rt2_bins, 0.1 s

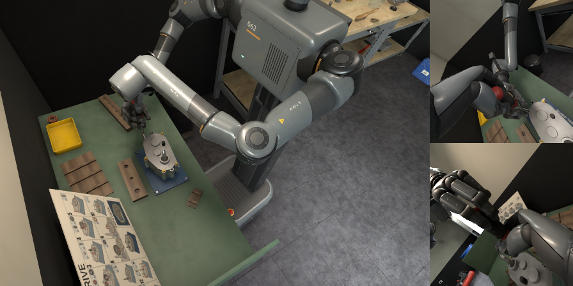R 465 -176 1084, -19 98 0, 98 19 0, 5, tips 17 36 123, 24 58 124, 6 57 124, -14 58 121. L 472 -198 1140, 0 0 -100, 32 95 0, 24, tips 17 -26 123, 25 -67 124, 6 -67 124, -13 -41 63. Base. Camera 698 392 1807, -42 -39 -82, -77 63 10

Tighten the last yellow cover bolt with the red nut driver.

0 128 128 128 128 128 128 241 128 128 128 128 128 128 128 128 128 128 128 128 128 128 128 128 129 113 186 128 129 128 128 127 128 128 127 128 128 128 128 128 128 128
